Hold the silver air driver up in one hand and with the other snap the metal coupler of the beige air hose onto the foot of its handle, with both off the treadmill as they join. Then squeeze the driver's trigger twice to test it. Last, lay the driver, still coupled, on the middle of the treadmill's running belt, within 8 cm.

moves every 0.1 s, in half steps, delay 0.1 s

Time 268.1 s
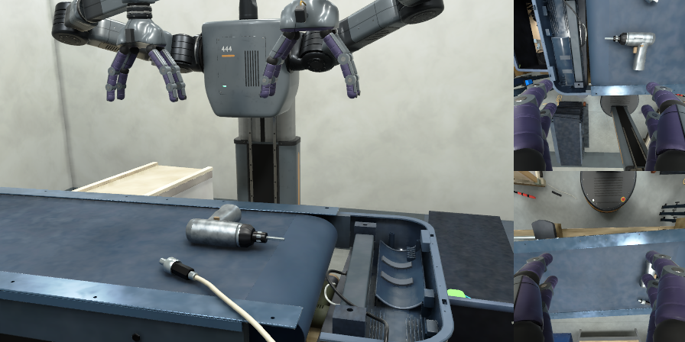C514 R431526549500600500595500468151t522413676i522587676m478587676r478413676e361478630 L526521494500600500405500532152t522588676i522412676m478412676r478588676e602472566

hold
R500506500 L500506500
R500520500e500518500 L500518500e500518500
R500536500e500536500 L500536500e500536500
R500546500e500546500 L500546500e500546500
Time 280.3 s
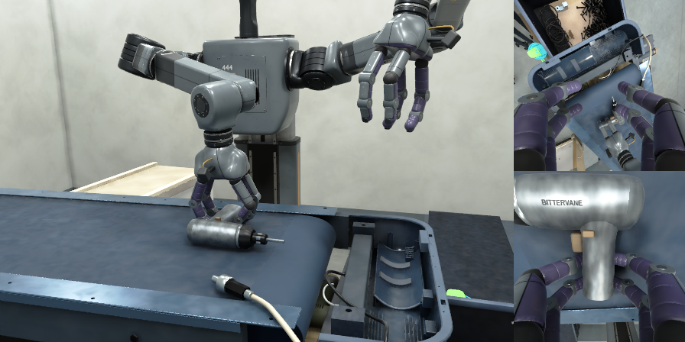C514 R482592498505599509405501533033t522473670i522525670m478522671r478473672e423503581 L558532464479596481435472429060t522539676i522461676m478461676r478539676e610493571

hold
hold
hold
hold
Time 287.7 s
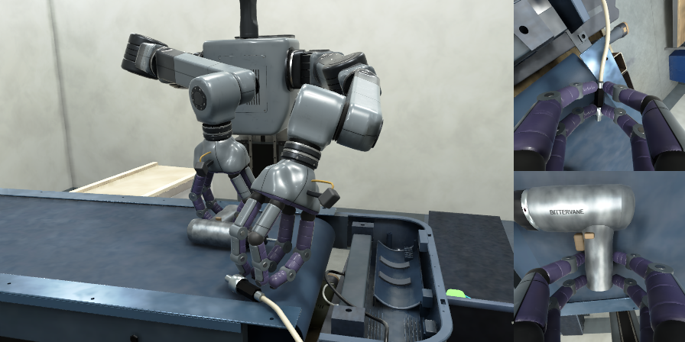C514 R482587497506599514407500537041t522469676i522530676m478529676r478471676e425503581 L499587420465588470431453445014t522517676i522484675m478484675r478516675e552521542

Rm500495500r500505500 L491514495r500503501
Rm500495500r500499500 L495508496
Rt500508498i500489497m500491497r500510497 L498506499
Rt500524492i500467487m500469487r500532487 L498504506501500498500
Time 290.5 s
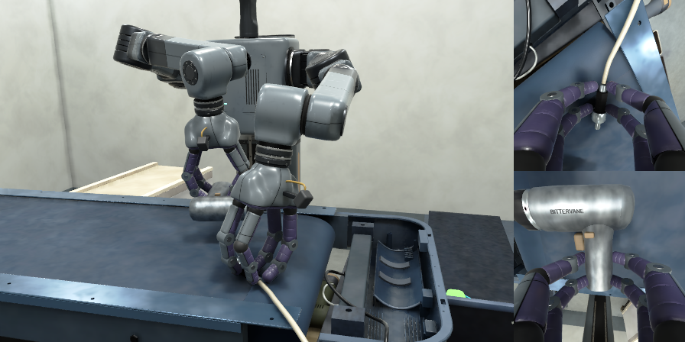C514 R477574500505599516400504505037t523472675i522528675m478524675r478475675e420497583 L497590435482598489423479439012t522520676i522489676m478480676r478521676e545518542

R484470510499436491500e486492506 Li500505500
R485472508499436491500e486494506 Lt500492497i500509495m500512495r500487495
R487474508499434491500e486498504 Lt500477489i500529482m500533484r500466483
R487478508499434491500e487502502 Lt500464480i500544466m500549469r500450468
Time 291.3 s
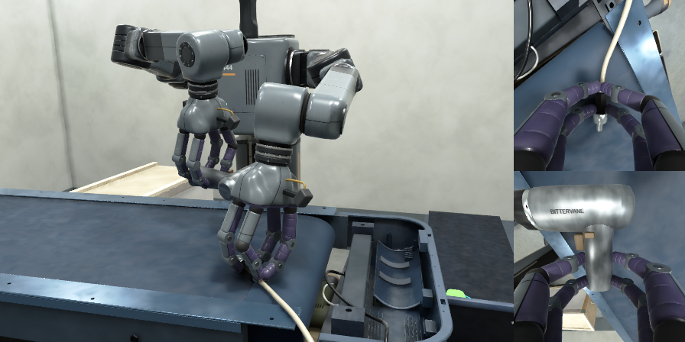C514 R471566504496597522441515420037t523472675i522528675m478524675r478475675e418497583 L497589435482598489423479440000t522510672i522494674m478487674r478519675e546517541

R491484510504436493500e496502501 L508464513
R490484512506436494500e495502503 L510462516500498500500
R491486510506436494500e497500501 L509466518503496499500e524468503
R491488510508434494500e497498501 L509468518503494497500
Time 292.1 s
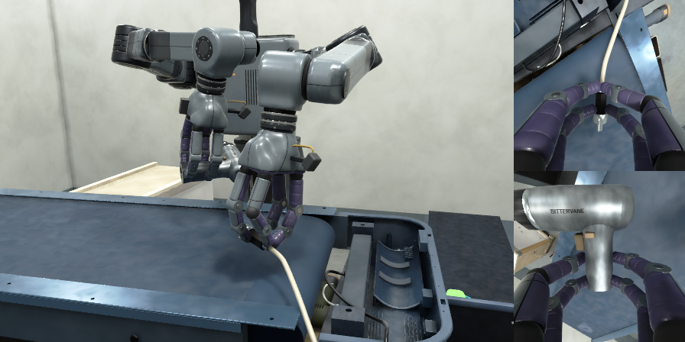C514 R465563507476595519533526410037t523472675i522528675m478524675r478475675e418497583 L501577441486599491427483434000t522510672i522494674m478487674r478519675e557505543

R493490510508436501500e486492506 L510476528504490495500
R493490510511436499500e483492507 L509478530504490495500
R492492512510436501500e481490507 L507478532506488495500
R492492512510436503500i500445466m500448469e476490509 L509480532506488495500
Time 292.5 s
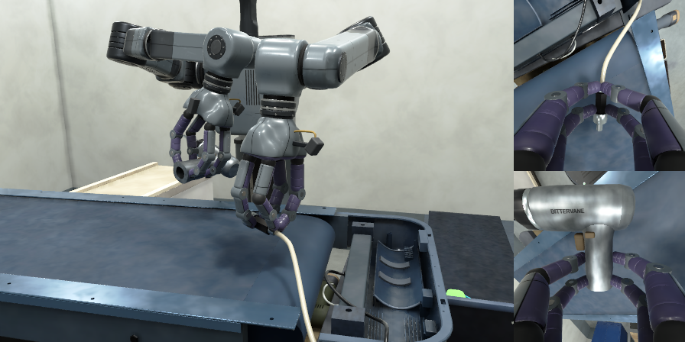C514 R463562509466594509571531437037t523472675i522528675m478524675r478475675e414495585 L503572447490599493432488428000t522510672i522494674m478487674r478519675e562500544

R492492512509436505500e474492511 L508482534506488494500
R494492511507436504500e473488512 L509484537506488494500
R493492510506438506500e470488516 L509484538506486494500
R493492510506438506500e465488516 L509484538506486495500e521490507
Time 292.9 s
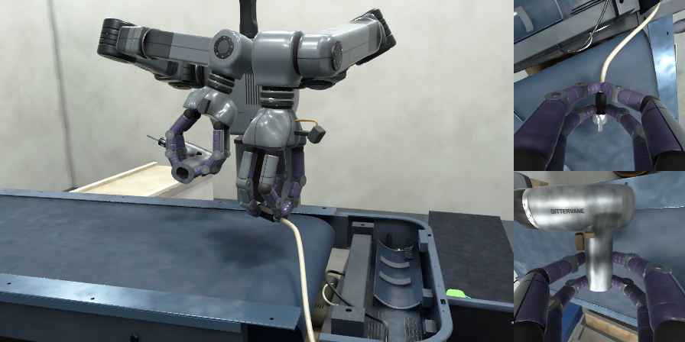C514 R461562510461592493591536479037t523472675i522528675m478524675r478475675e408493587 L506569454495600496438494421000t522510672i522494674m478487674r478519675e566495546

R494494511506436506500e462490520 L506484540508486496500e522500505
R494494511504436508500e459490523 L506486540508486494500
R494496511501436509500e456492526 L506488542508486494500
R493496508501436509500e455494528 L505488544508484494500
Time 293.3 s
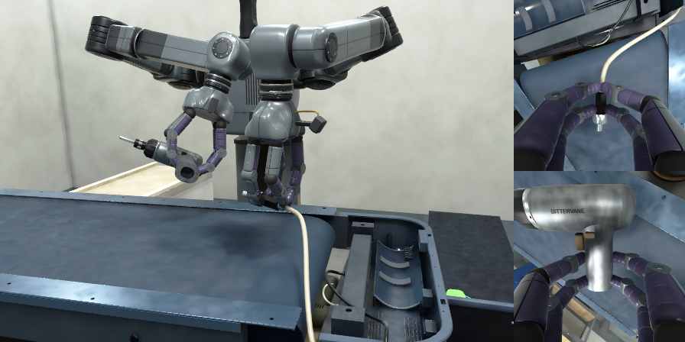C514 R460562511465590474588541524037t523472675i522528675m478524675r478475675e398491592 L507567462499600501447500415000t522510672i522494674m478487674r478519675e570494547

R493496508501436509500e452496531 L504488547508484494500
R496494507499436508500e452498533 L503490549510484495500
R496494507498436508500e451500537 L503490549510482495500
R498496506496436507500e450504539 L500492552510482495500
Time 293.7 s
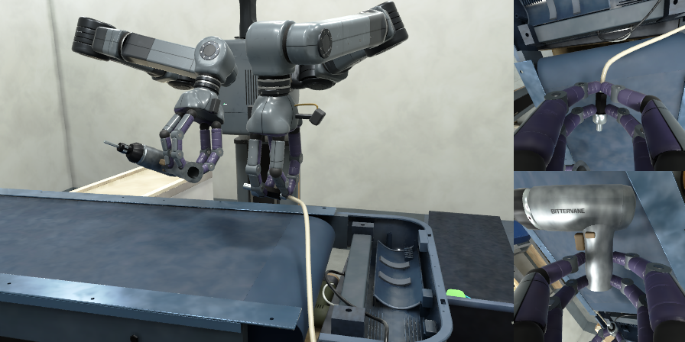C514 R459563511478588457564546561037t523472675i522528675m478524675r478475675e387490599 L508565472502600507458507410000t522510672i522495674m478487674r478519675e574491549

R499496502496436507500 L498492554510482495500
R502496501494436506500 L495492557512480495500
R508498496494440506500e467510531 L488496563512480495500
R521498488496462505500 L471496573512480495500
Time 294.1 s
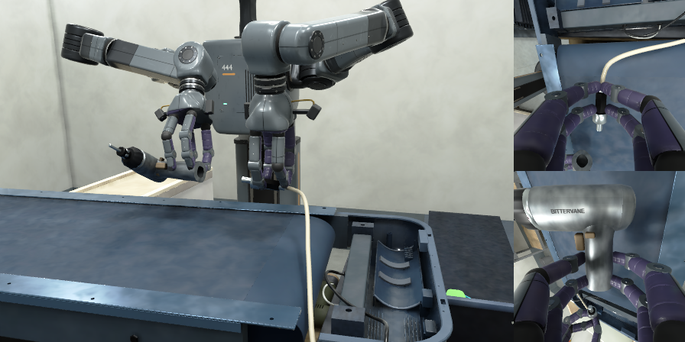C514 R460564510500585447528551581037t523472675i522528675m478524675r478475675e375494609 L507564484504599515471515405000t522510672i522495674m478487674r478519675e577489551

R531494482499484504500 L457498577511482497500
R525494489 L455498557507490498500
L459498535
L469496519
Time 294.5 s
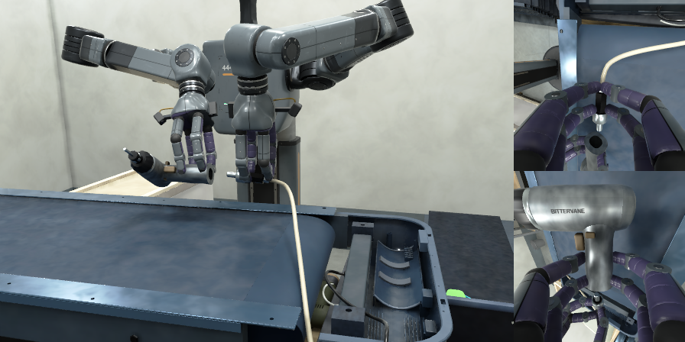C514 R465564507507584447518552584037t523472675i522528675m478524675r478475675e375495608 L499564497504598521481521404000t522510672i522495674m478487674r478519675e578488551

R496492505498500506500 L479496512
R499492504498500508500 L490496505
R503492503497500510500 L497498503
hold
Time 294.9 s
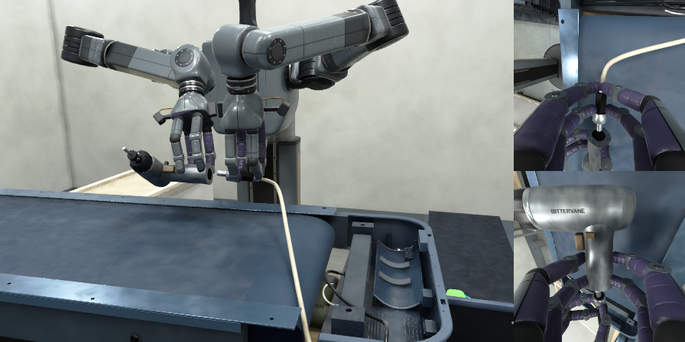C514 R464564507506584446517553583037t523472675i522528675m478524675r478475675e375495608 L494564499504598521481522404000t522510672i522495674m478487674r478519675e575488551

hold
hold
hold
R501492504498500506500
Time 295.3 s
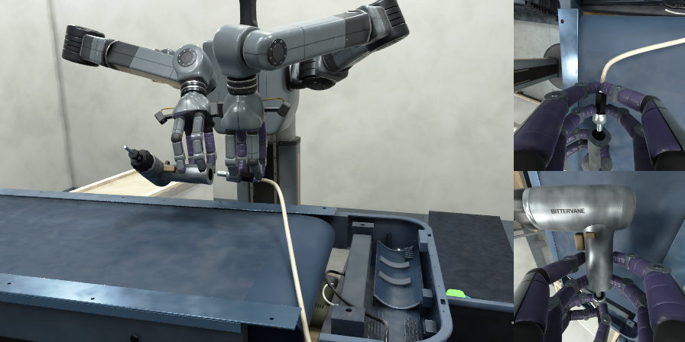C514 R465564507505584446517553583037t523472675i522528675m478524675r478475675e376495608 L494564499504598521481522404000t522510672i522495674m478487674r478519675e575488550

R501492504
hold
hold
hold
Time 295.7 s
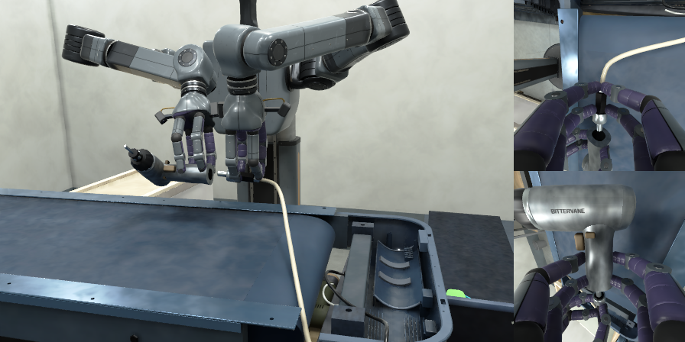C514 R465564507504584445516553583037t523472675i522528675m478524675r478475675e376495608 L495564499504598521481522404000t522510672i522495674m478487674r478519675e575488550

hold
hold
L490502505504498499500
L479506508507498498500
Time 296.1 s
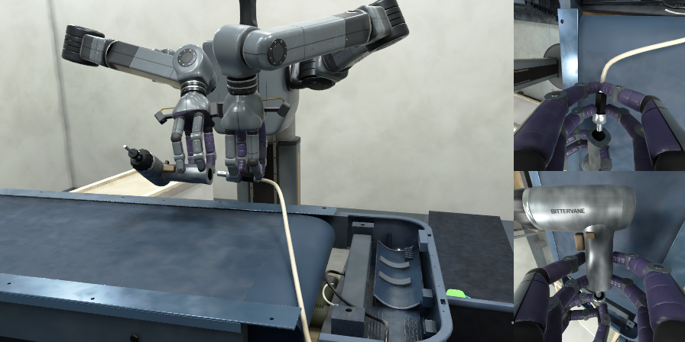C514 R465564507504584445516553583037t523472675i522528675m478524675r478475675e376495608 L494564499504598522481522404000t522510672i522495674m478487674r478519675e575488550

L470506509506500500500
L470502509
L472498510
L473496512500498500500
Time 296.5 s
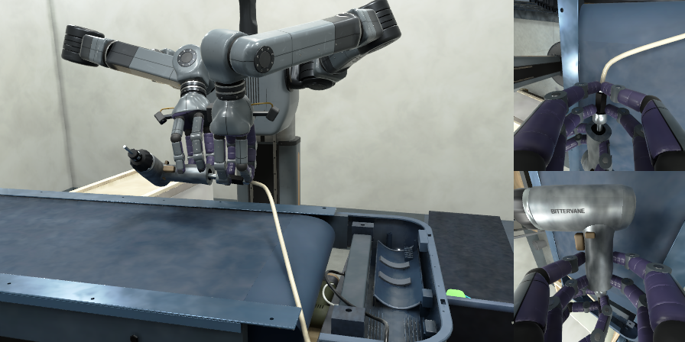C514 R464564507504584445516553583037t523472675i522528675m478524675r478475675e376495608 L488566500505597525481525405000t522510672i522495674m478487674r478519675e570490548

L473496512
L474496509e478492497
L472496508
L467494511
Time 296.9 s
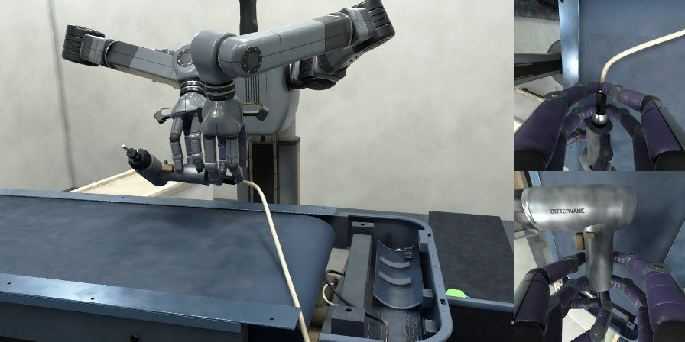C514 R463564507503584445517553583037t523472675i522528675m478524675r478475675e375494608 L484566501505597525481526405000t522510672i522495674m478487674r478519675e566489548

Ri500445467m500448468r500552468 L464494514
L464494516
L468494515
hold
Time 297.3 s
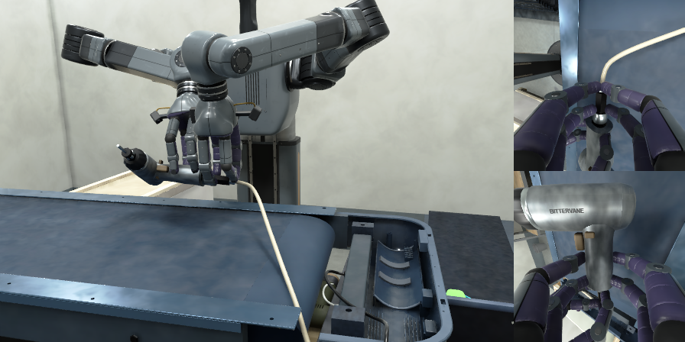C514 R461565507501584446516553583037t523472675i522528675m478524675r478475675e375494609 L481566501507597525482526405000t522510672i522495674m478487674r478519675e562489547

L475492513
L475492513
hold
L470492514
L468492515
L466492514
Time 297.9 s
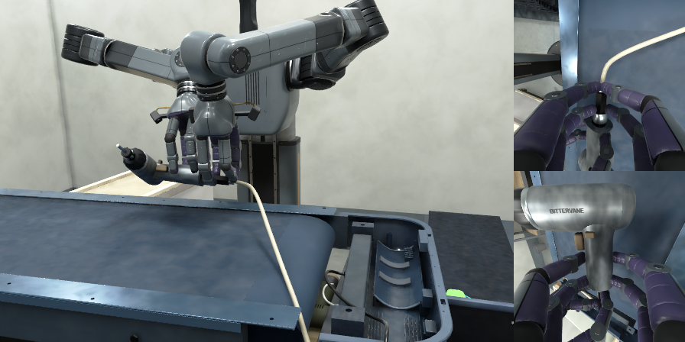C514 R461565507501584446516553583037t523472675i522528675m478524675r478475675e375494609 L481566501507597525482526405000t522510672i522495674m478487674r478519675e562489547

L466492514
L468492515502500507500
L468492515
hold
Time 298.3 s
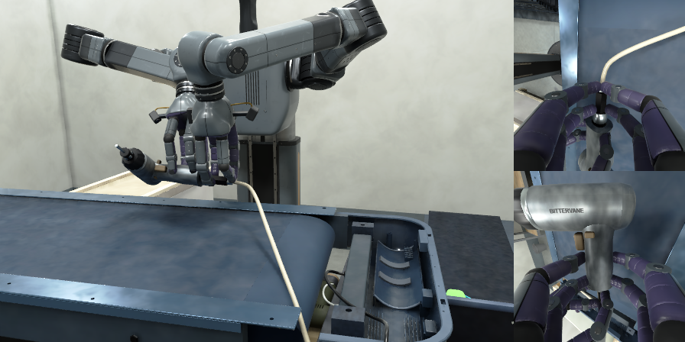C514 R460565507500584446516553583037t523472675i522528675m478524675r478475675e375494609 L480566501508597525482526405000t522510672i522495674m478487674r478519675e561489547

hold
L465490516
L463490518
L461492517
L461492517
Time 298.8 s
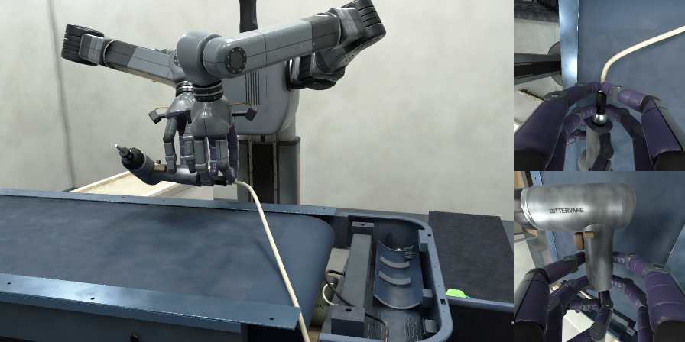C514 R460565507500584446516553583037t523472675i522528675m478524675r478475675e375494609 L479566501508597525482526405000t522510672i522495674m478487674r478519675e560489547

L461490517
L463490518
hold
hold
L481490515
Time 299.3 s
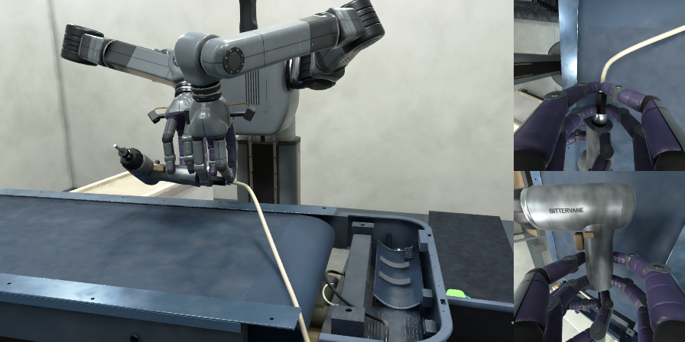C514 R459565507500584446515553583037t523472675i522528675m478524675r478476675e375494609 L479566501509597525482526405000t522510672i522495674m478487674r478519675e559489547

L496490511
L511492506
L518494502
L518494502
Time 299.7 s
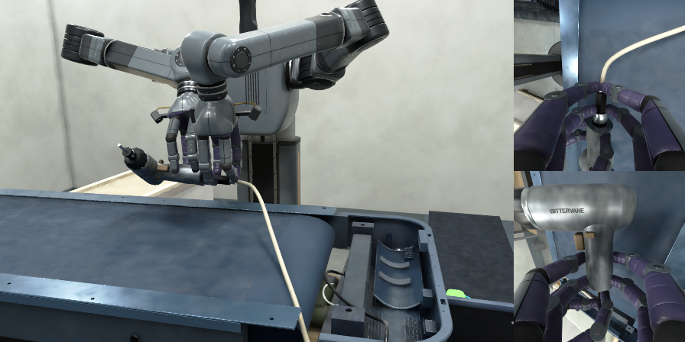C514 R462564507502584446515553583037t523472675i522528675m478524675r478475675e375494608 L482566501507597525481526405000t522510672i522494674m478487673r478519676e563489547

L515496500
L511496499
L508498501
hold
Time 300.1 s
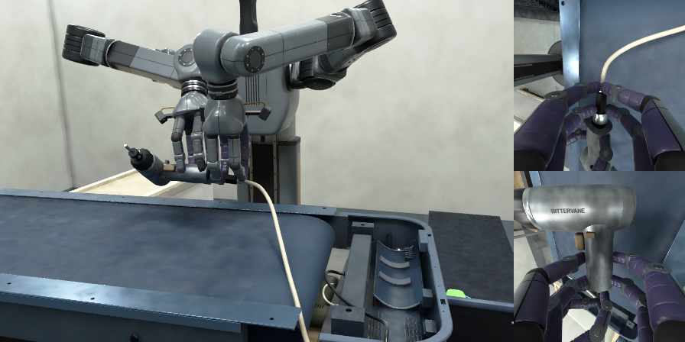C514 R465564507504584445516553583037t523472675i522528676m478524675r478475675e376494608 L486565501505597525481526405000t522509672i522494674m478487673r478519675e567489548

hold
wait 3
L501496503
hold
L501496504
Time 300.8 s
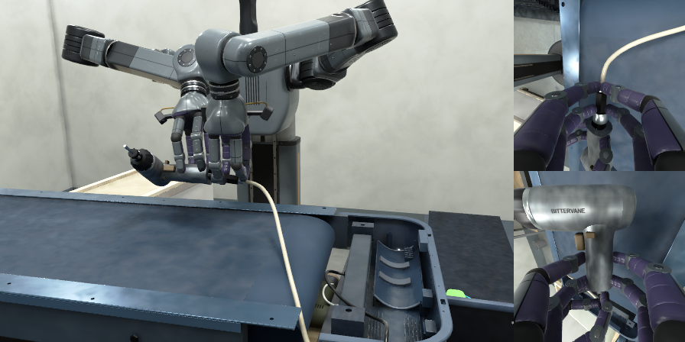C514 R465564507504584445516553583037t523472675i522528676m478524675r478475675e376495608 L486565501505597525481526405000t522509672i522494674m478487673r478519675e567489548

hold
hold
hold
hold
L508498501
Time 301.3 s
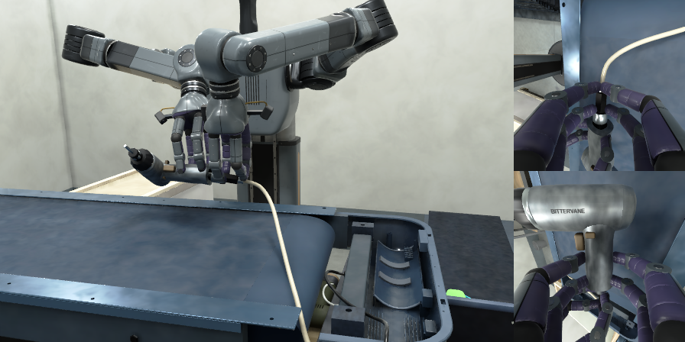C514 R465564507504584445516553583037t523472675i522528675m478524675r478475675e376494608 L486565501505597525481526405000t522509672i522495674m478487673r478519675e568489548

L515498499
L527498496
L535500494
L540502492
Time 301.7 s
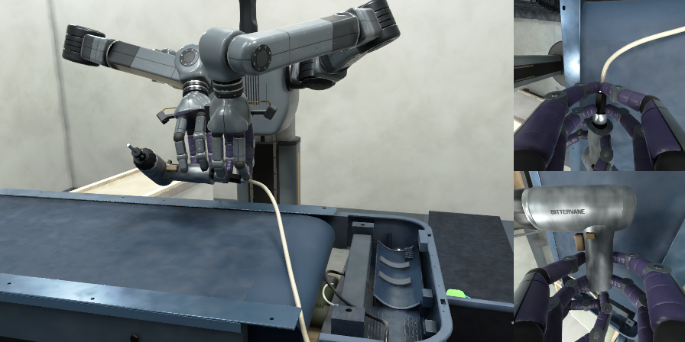C514 R466564507505583445516554583037t523472675i522528675m478524675r478475675e376494607 L488565501504597526480526405000t522509671i522495674m478487673r478518675e569489548

L538504493t500474484i500545464m500544468r500450466
L531506495m500545468r500453466
L512502502t500472483i500546463m500539473r500459471
L508500502
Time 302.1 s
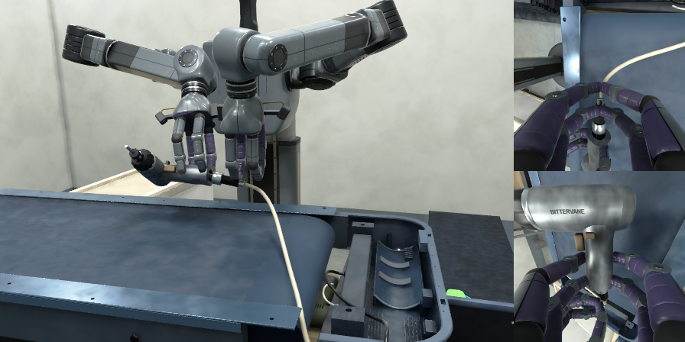C514 R465565507504584446516553583037t523472675i522528675m478524675r478475675e376495607 L494565499504597526481526405000t522508671i522496674m478495670r478507671e573490549

Lt500506505i500498502m500495506r500504505
hold
Lt500504504r500503504
Lt500498502m500503501r500500503
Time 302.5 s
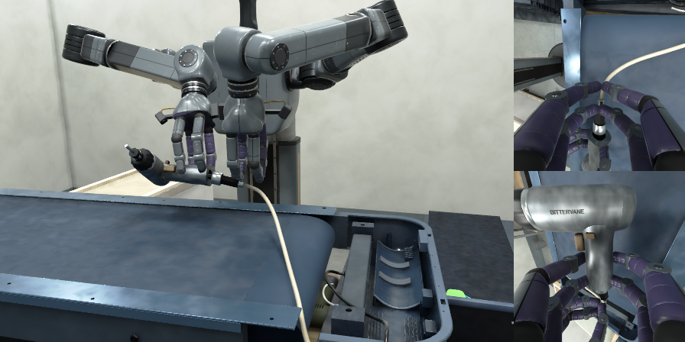C514 R465565507503584446516553583037t523472675i522528675m478524675r478476675e376494607 L495565499504597525481526405000t522512675i522494675m478490676r478507674e574490550

Lt500496500m500505500r500499502
Lt500494500r500499502
Lt500489496i500514494m500516493r500489495
R501492504499500504500 L501498503500500500500t500475486i500535479m500536477r500468480
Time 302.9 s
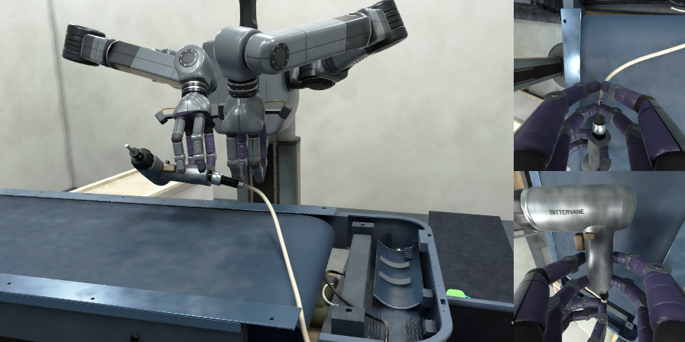C514 R465565507503584446515553583037t523472675i522528675m478524675r478476675e376494607 L495564499504597525481526405000t522509677i522493676m478490677r478506675e574490550

Lt500464475i500550461m500552460r500452463
R501494504 Lt500463473i500550458m500552457r500452460
Lt500465474m500551458
Lt500466475i500549459m500550458r500454461
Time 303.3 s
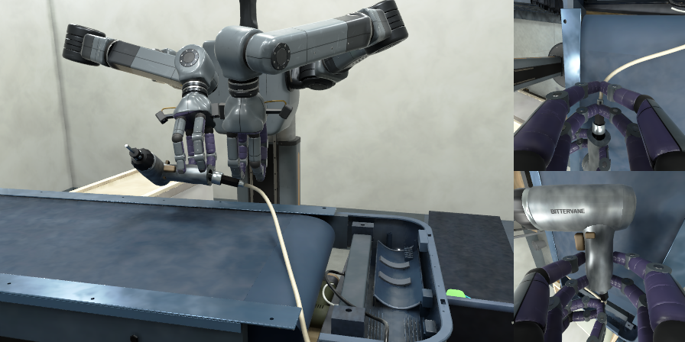C514 R465565507503584446515553583037t523472675i522528675m478524675r478475675e376494607 L495564499504597526481526405000t522506675i522495675m478493676r478504674e574490550

Lt500469477i500545463m500546462r500458465
Lt500473480i500541468m500542467r500462470
L499498502t500484488i500526481m500528479r500476482
Lt500507498i500496497m500498495r500505497
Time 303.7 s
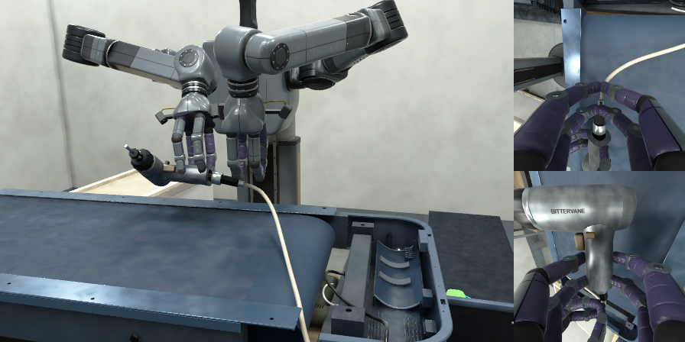C514 R465565507503584446515553583037t523472675i522528675m478524675r478475675e376494607 L495564499504597526481526405000t522508674i522496674m478493675r478505673e574490550

L497498503t500524502i500473503m500476502r500527503
L494498505t500525503i500470505m500473504r500529505
L492498504t500517503i500477504m500479504r500526506
L491498503501500503500t500504501i500491501m500492501r500510502
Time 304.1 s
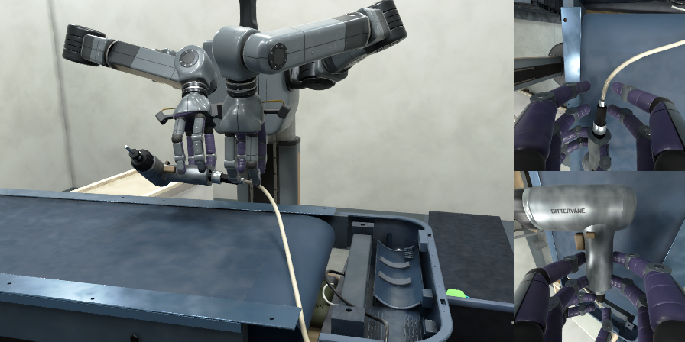C514 R465565507503584446515553583037t523472675i522528675m478524675r478475675e376494607 L494564499504597526481526405040t522531675i522472676m478471676r478528675e573490550

L489498503502500507500t500499500i500499500m500499500r500501500
L486502504501500511500t500498500m500501500r500498500
L483506507501500515500t500498500i500502500m500502500r500497500
L483508507504500520500
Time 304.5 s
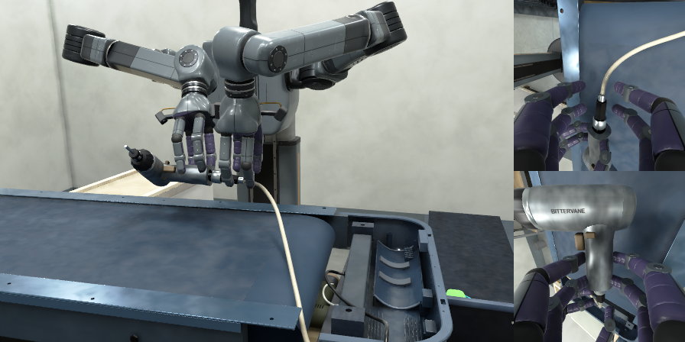C514 R465565507503584446516553583037t523472675i522528676m478524675r478475675e376494607 L491565500498596527480526406044t522532676i522468677m478468676r478532676e574491549

L486510506505500523500t500499500r500498500
L487510507504500520500t500499500i500501500m500501500
L489512507502500513500m500501500r500499500
L492508506501500509500t500499500r500499500
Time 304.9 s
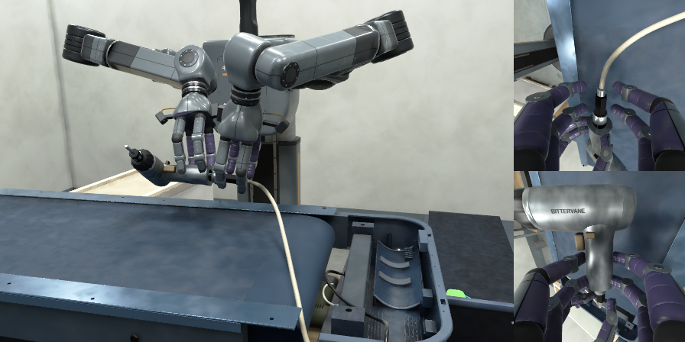C514 R465565507503584446516553583037t523472675i522528676m478524675r478475675e376494607 L487567501485594530476526406041t522530676i522470676m478470676r478530676e578495549

L496504505i500501500m500501500
L499502504m500501500r500499500
Lr500499500
hold
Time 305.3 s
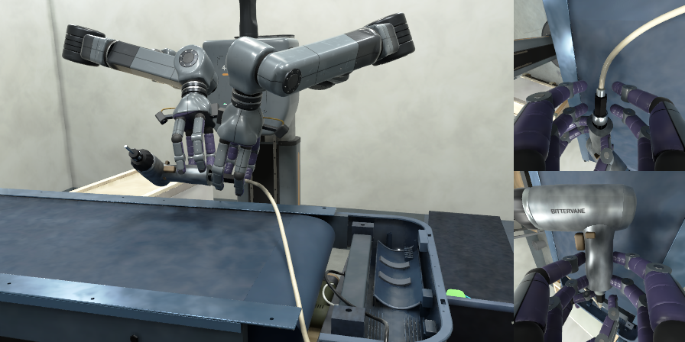C514 R465565507503584446516553583037t523472675i522528676m478524675r478475675e376494607 L486569501482594530475526407040t522529676i522471676m478471676r478529676e579497549

hold
L500492500498504493500t500496501i500506500m500506500r500495500
L499488497496508486500
L497488497496508486500t500495500i500506500m500506500r500495500
L498492499497504489500t500494500i500506500m500506500r500495500
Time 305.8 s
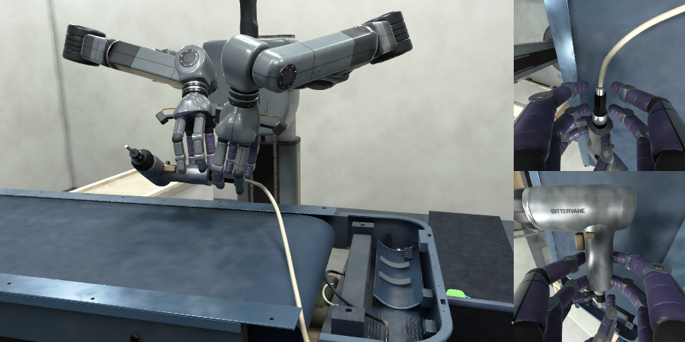C514 R465565507503584446515553583037t523472675i522528676m478524675r478475675e376494607 L486567500489595529473526407031t522526676i522475676m478476676r478525676e575495548

L502494501498502493500t500494500i500506500m500506500r500495500
Lt500494500i500506500m500506500r500495500
Lt500494500i500506500m500506500r500499500
Lt500494500i500506500m500501500
